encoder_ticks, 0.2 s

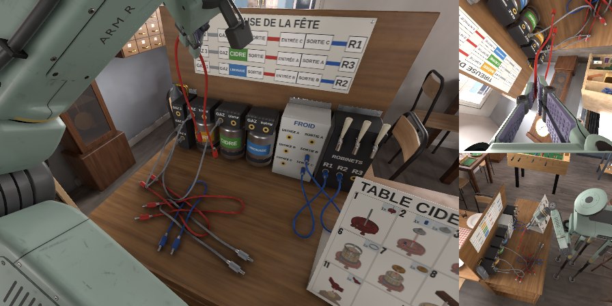R joints -88 112 31 111 -81 -114 -90, 581 244 498, 62 52 -59, -78 47 -41, 5. Torso joints 602. Base. Camera 235 33 563, 72 30 -63, 38 -92 0
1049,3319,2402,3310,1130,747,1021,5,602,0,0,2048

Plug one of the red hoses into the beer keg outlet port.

1049,3319,2402,3310,1131,747,1021,0,602,0,0,2048
